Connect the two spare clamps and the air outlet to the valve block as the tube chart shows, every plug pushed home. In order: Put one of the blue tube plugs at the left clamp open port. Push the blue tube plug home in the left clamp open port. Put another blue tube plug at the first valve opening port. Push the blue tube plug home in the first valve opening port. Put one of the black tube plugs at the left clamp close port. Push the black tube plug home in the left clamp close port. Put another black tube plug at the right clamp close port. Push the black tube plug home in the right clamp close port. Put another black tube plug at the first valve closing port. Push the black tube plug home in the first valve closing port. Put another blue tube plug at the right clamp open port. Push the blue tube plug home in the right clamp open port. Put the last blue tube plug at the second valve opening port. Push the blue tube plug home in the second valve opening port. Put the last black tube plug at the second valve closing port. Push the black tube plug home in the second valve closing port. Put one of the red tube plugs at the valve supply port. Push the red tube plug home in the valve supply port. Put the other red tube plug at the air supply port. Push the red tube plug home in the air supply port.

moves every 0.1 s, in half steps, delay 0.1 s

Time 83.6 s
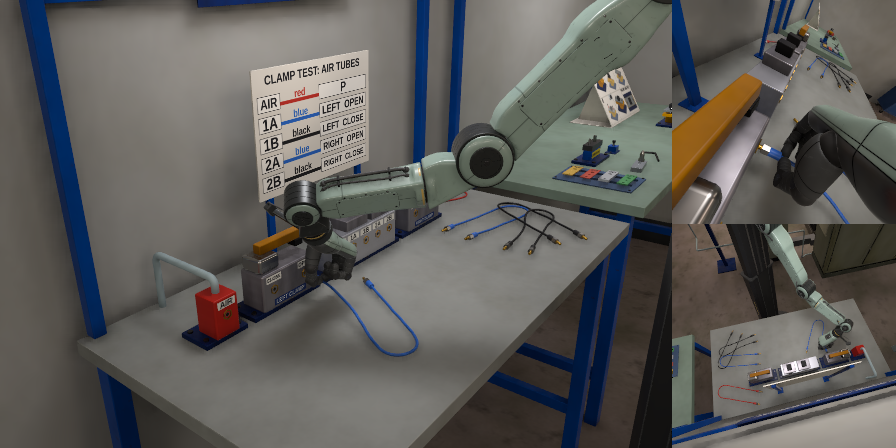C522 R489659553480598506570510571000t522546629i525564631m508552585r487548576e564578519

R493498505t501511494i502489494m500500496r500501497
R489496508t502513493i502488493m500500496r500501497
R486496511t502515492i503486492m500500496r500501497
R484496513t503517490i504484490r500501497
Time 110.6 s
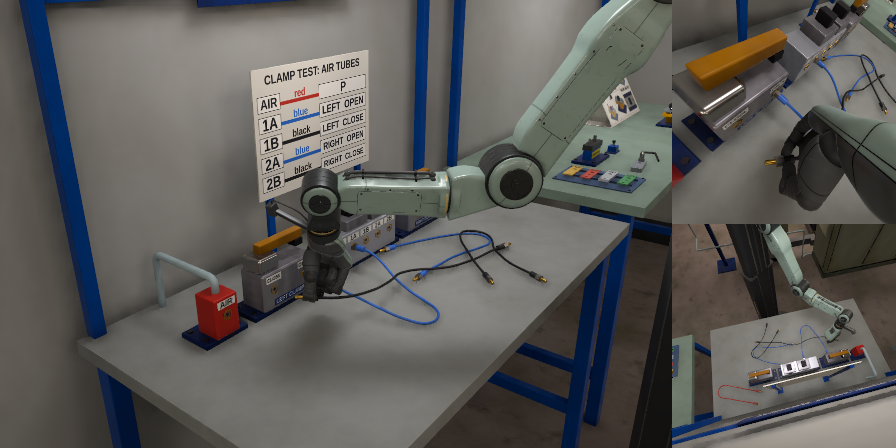C522 R485657528473593474543536583000t513543627i525566630m508554575r486551567e576586515

R518526473530494487500
R518528473530494487500
R516530477529494489500
R513528482525496492500
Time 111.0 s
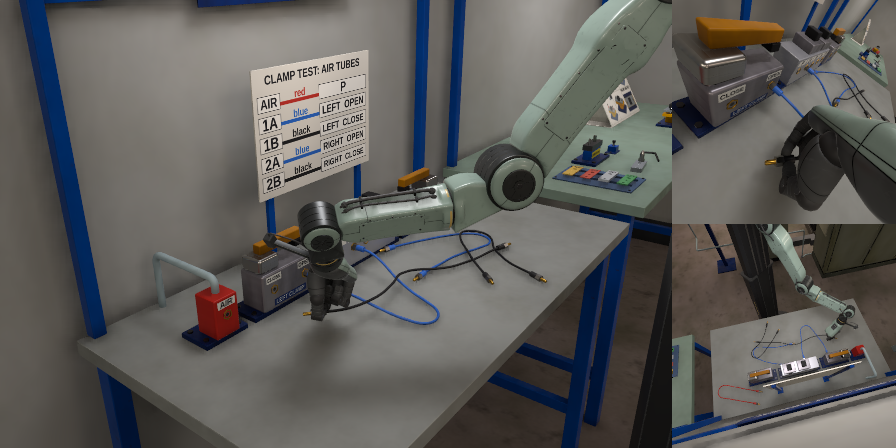C522 R489663523483598494541512590000t513543627i525566630m508554575r486551567e574584508

R512526486519496495500
R507526491510498498500
R504526497
R500514500
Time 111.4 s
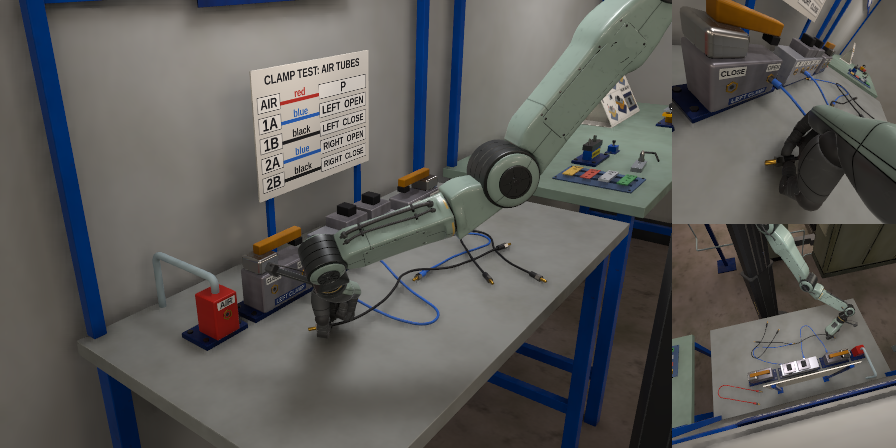C522 R491669521486599506539500592000t513543627i525566630m508554575r486551567e570581503

hold
hold
hold
hold
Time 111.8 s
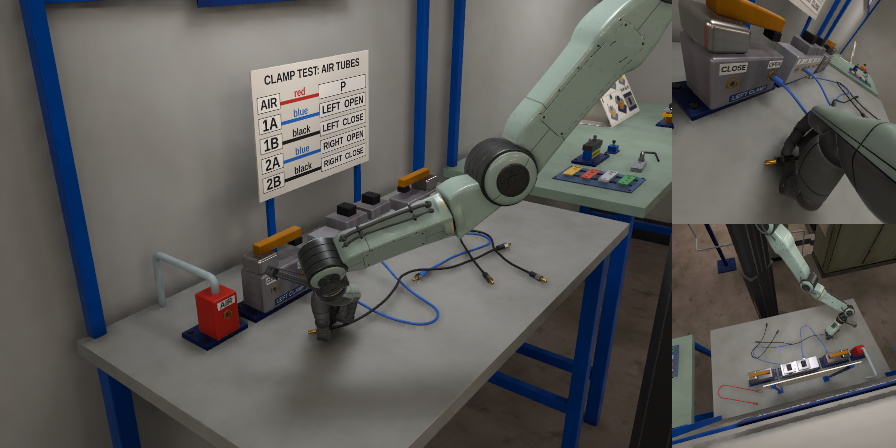C522 R491670521486599506539501592000t513543627i525566630m508554575r486551567e569580503

Rt502507497i501493496
R500502500t500501500i500499500
R500500500t500499500i500501500
R500496498
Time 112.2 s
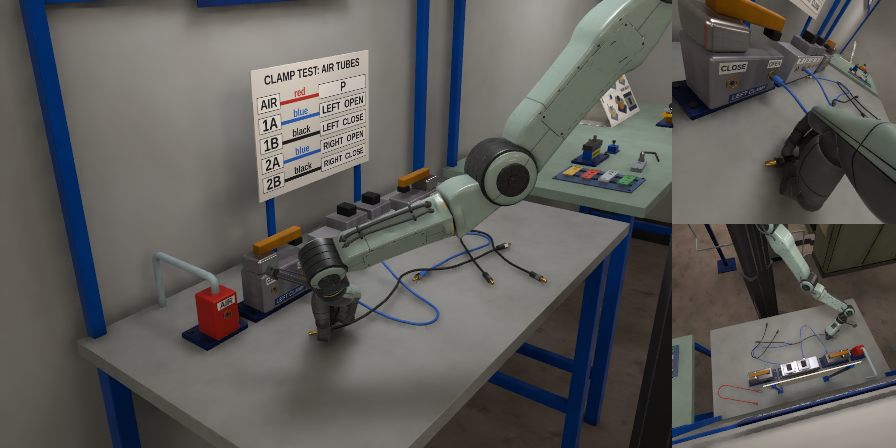C522 R491671521486599505539501592000t512542628i525567630m508554575r486551567e568580503

R502484498t501499499i500500499
R502476498502498500500i500501499
R502480498502488500500t502495500i500505499m500500501r500500501
R502488498500478500500t506492502i499510500m500499506r500498506
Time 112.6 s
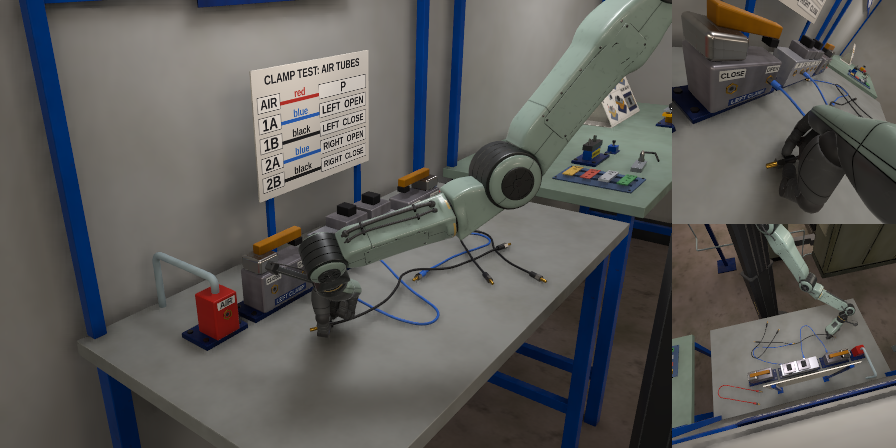C522 R491667521486599506537500593002t513540627i525569630m508554575r486551567e571582503

R502492500500470500500t507492502i498511501m500498509r500497508
R502492498500466500500t507497501i499505501m500498509r500497508
R504492497500464500500t504502500m500500507r500499506
R503492495500464500500i500498500m500501505r500500504
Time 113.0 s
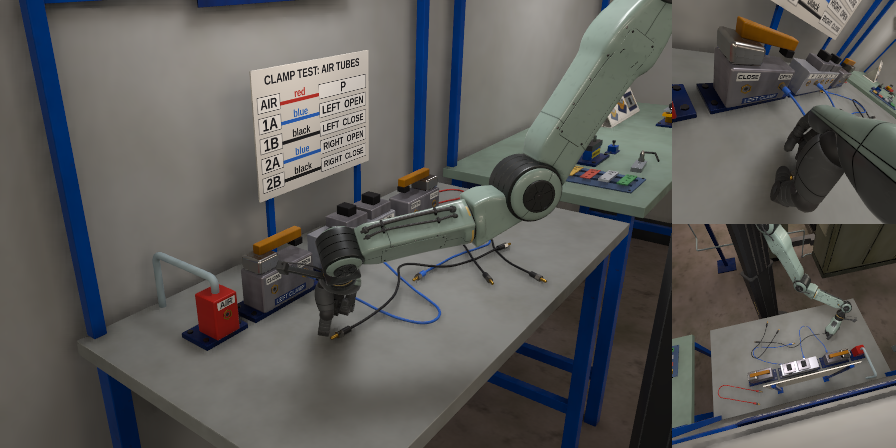C522 R492665520485599502515500599014t520532629i523579630m508552585r487548576e580588504

R503492495500464500500t501502500r500501503
R503492495500464502500r500500502
R503494495500468502500m500500501
R501494496500474502500
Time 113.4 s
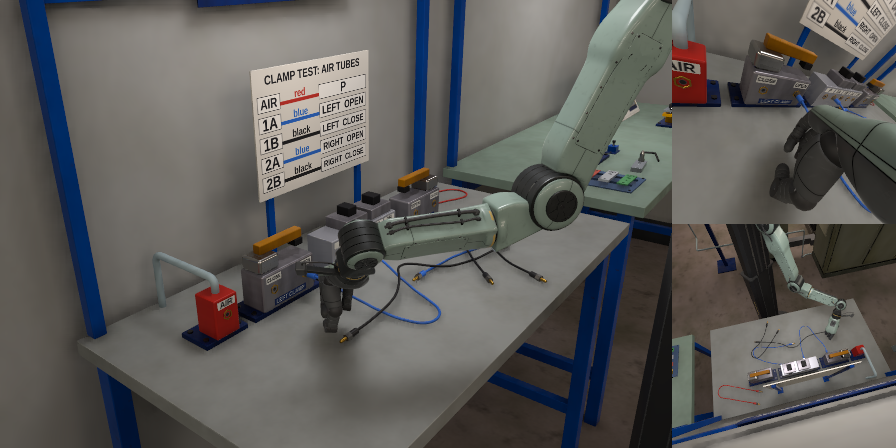C522 R492663519485599498487500599011t522535629i523578630m508553589r487548580e591594506

R502496498500486500500
R502500500500496500500
hold
hold
